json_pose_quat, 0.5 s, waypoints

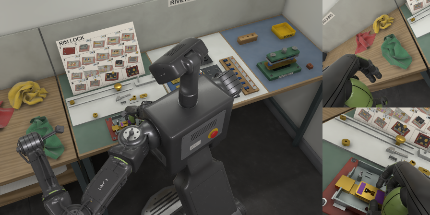R 392 58 849, 10 30 -95, 96 -26 1, 15, tips 17 26 107, 18 66 109, 6 45 63, -10 42 56, -22 42 51. L 300 484 1101, 0 -1 -100, -100 0 0, 36, tips 15 -21 125, 24 -72 126, 6 -72 126, -10 -40 66, -22 -39 60. Base. Camera -542 517 2169, 53 -38 -76, -60 -80 -2
{"right": {"position": [0.392, 0.058, 0.849], "rotation": [0.090, -0.784, -0.601, -0.129], "gripper": 0.015, "thumb": [0.017, 0.026, 0.107], "index": [0.018, 0.066, 0.109], "middle": [0.006, 0.045, 0.063], "ring": [-0.010, 0.042, 0.056], "little": [-0.022, 0.042, 0.051]}, "left": {"position": [0.300, 0.484, 1.101], "rotation": [0.001, 0.707, -0.708, 0.004], "gripper": 0.036, "thumb": [0.015, -0.021, 0.125], "index": [0.024, -0.072, 0.126], "middle": [0.006, -0.072, 0.126], "ring": [-0.010, -0.040, 0.066], "little": [-0.022, -0.039, 0.060]}, "base": [0.000, 0.000, 0.000]}

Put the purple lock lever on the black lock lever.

{"right": {"gripper": 0.024, "thumb": [0.016, 0.019, 0.108], "index": [0.017, 0.072, 0.109], "middle": [0.006, 0.044, 0.065], "ring": [-0.010, 0.042, 0.058], "little": [-0.021, 0.042, 0.051]}, "left": {"position": [0.300, 0.485, 1.100], "ring": [-0.010, -0.040, 0.065], "little": [-0.021, -0.039, 0.059]}}
